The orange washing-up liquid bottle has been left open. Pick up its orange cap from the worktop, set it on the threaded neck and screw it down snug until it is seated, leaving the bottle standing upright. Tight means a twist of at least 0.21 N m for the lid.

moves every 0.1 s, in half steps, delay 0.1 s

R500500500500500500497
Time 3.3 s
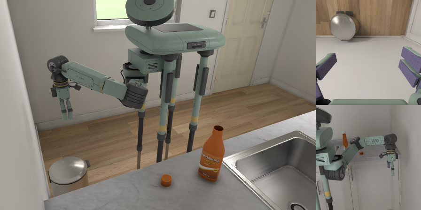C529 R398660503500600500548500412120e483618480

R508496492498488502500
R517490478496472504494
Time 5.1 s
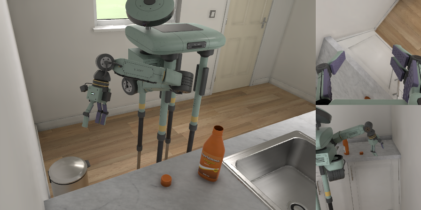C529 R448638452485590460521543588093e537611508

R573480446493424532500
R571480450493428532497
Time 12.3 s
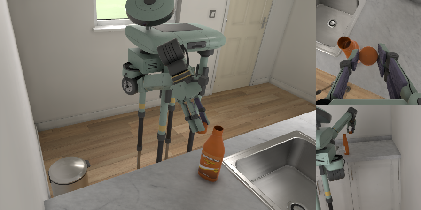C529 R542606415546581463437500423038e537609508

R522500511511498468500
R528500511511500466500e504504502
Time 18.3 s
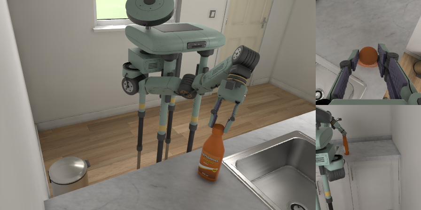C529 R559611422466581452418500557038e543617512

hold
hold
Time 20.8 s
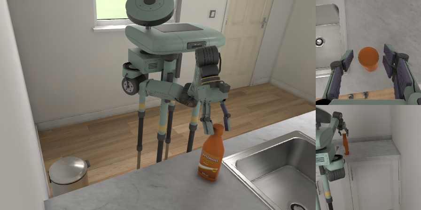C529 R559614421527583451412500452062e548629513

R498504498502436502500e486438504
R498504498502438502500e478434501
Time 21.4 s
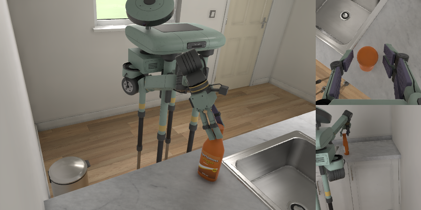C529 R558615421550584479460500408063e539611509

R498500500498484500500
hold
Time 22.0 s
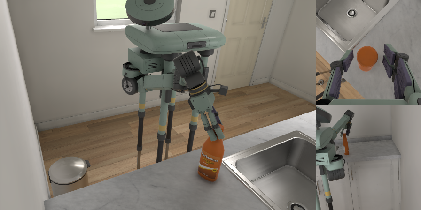C529 R558615420551584482467500406061e537610508

R500500504
R500500504500500500460
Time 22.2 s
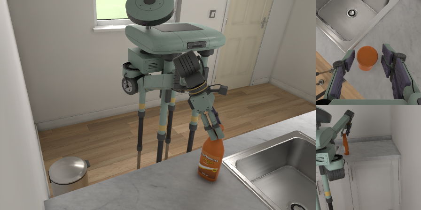C529 R558614421551584482467500405056e537611508

R500500502500500500460
R500500500500500500460
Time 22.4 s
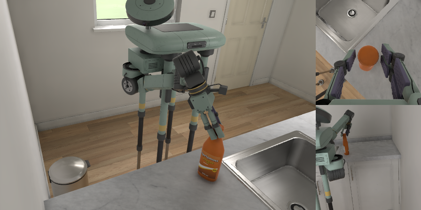C529 R558614421551584482467499405046e538611508

R500500500500500500460
R500500500500500500490
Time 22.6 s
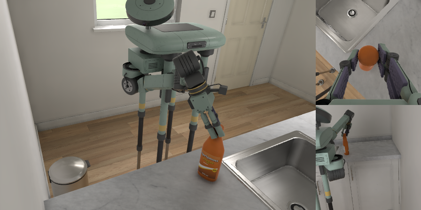C529 R558614421551584482467499405039e538611508

R500500498500500500490
R500500498500500500490
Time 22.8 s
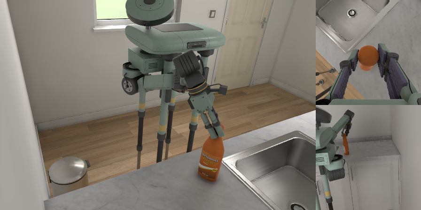C529 R558614421551584482467500405038e537611508

R500500500
R500502500
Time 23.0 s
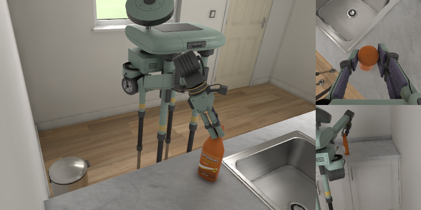C529 R558614421551584482467500405038e537611508

R502508498500504500500
R504512498500508500500
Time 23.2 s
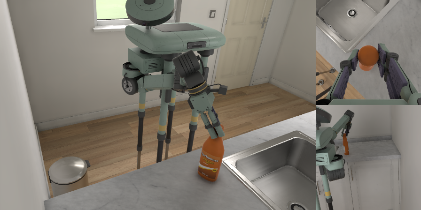C529 R558614421551584481466500406038e538611508

R506514498500514500500
R506516498502522500500
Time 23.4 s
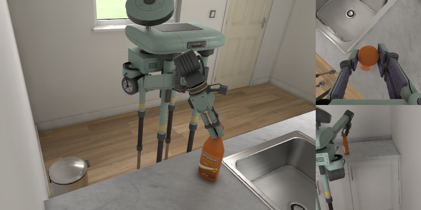C529 R558614421550584479462499408038e539611510

R506516498502532500500
R506516498500536500500
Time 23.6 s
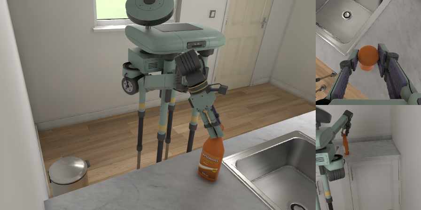C529 R558615421548584473452500412038e542612512

R506516498500528500500
R504516496502514500500
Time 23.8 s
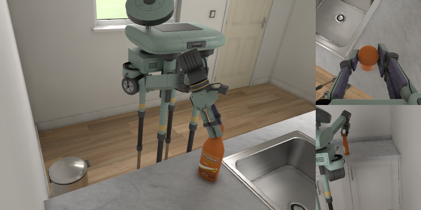C529 R558615421544584468442499419038e544614515

R504516496e504522494
Re502534484
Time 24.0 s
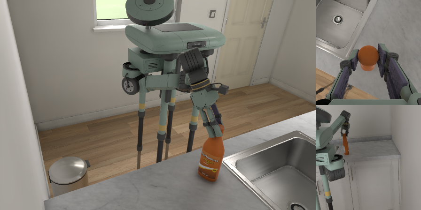C529 R558615421544584467440499420038e545615514

R504516496502502500500
R504516498502508500500
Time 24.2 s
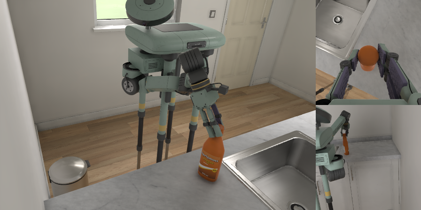C529 R558615421544584467440500420038e544617513

R506516498500516500500
R506516498502520500500e512528504
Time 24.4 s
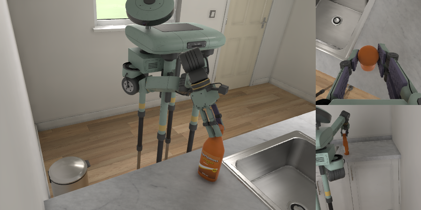C529 R558615421542584464435500424038e546618514

R506516498502522500500e510538496
R504516496502522500500e508538496
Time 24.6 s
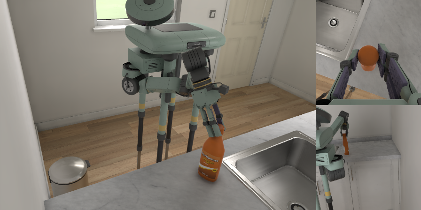C529 R558615421538584461429500429038e546621514

R504516498502520500500e508536498
R506516498502520500500e506536496
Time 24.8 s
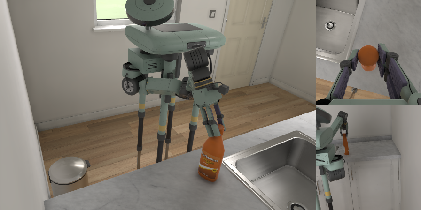C529 R558615421535584458424500435038e547624513

R506516496502520500500e506530498
R504516496502520500500e506526502
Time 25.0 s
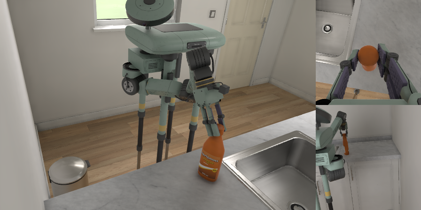C529 R558615421532584456419500441038e547626513

R504516496502522500500e506524502
R506516498502530500500e506530500
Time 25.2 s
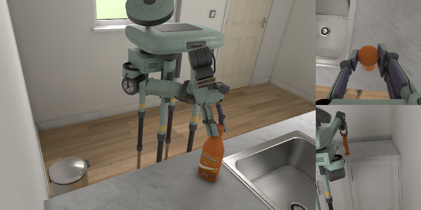C529 R558615421528584453415500448038e548628513

R506516498502536500500e504536498
R506516496502538500500
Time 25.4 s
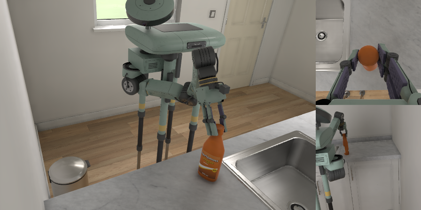C529 R559615421522584450408499460038e548631512

R506516496502540500500e504522502
R506516496502538500500e502518500
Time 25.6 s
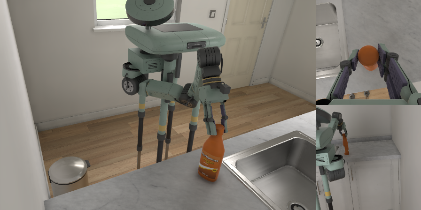C529 R559615421514584447403499474038e548632513

R506516496502538500500
R504516496502540498500
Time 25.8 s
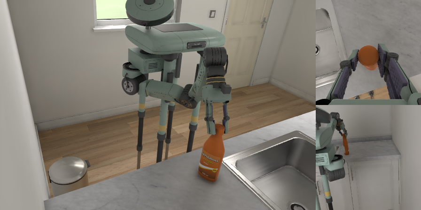C529 R559615421506584446401499488038e548632513

R504516496502540500500
R506516496502538500500
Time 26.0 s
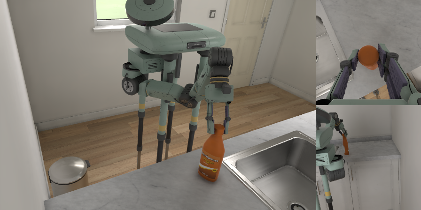C529 R559615421498584445400499503038e549632513

R504516496502538500500
R504516496502538498500
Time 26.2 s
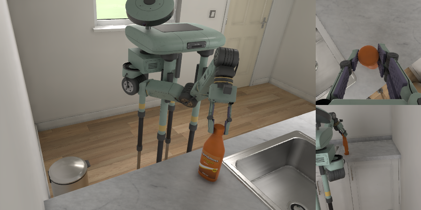C529 R559615421490584446402499518038e548630513

R504516496502538498500e498482504
R504516496502540500500e496470504
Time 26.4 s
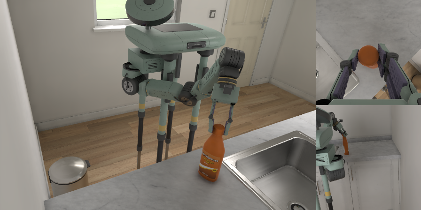C529 R559615422483584448405500532038e548627513

R504516494502538500500e492466502
R504516494502532500500e488468498
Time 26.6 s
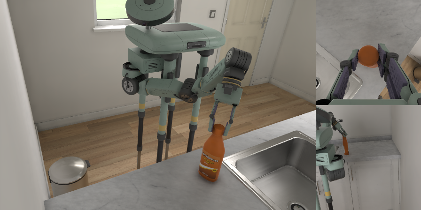C529 R559615421475584451411500545038e547623513

R504516496500526500500
R504516496500522498500
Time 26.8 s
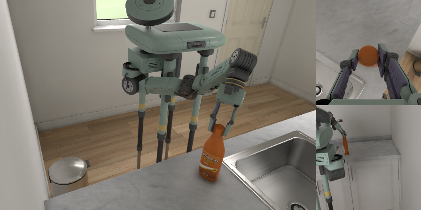C529 R560615421470583454416500554038e545619513

R504516494502516498500
R504516494502508500500
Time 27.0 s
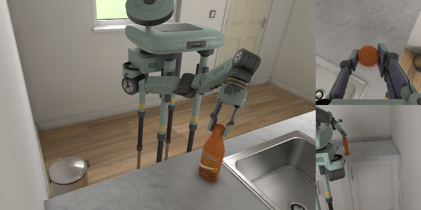C529 R560615421467584456420500560038e543617511

hold
hold
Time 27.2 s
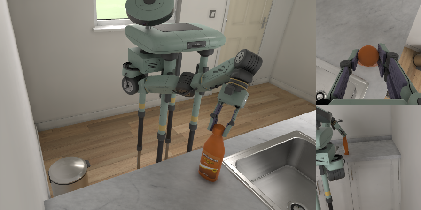C529 R560615421467584456420500560038e543616511

R502508498
R502502500500500498524
R500500500
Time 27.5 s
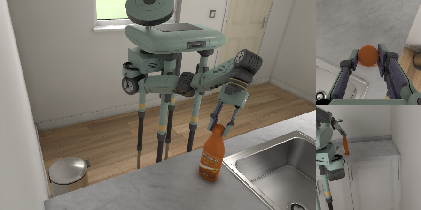C529 R560615421467584457420500560038e543616511

R500500500500500500500
hold
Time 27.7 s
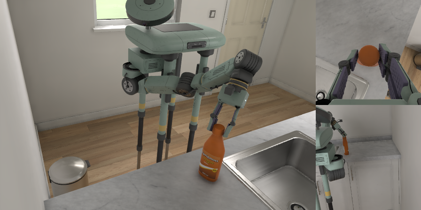C529 R560615421467584456420500560049e543616511

hold
hold
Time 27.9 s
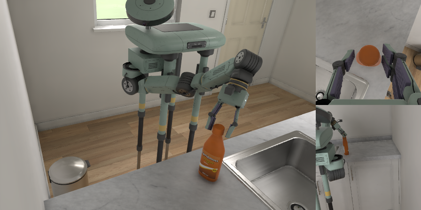C529 R560615421467584457420500560062e543616511

hold
hold
Re494504488
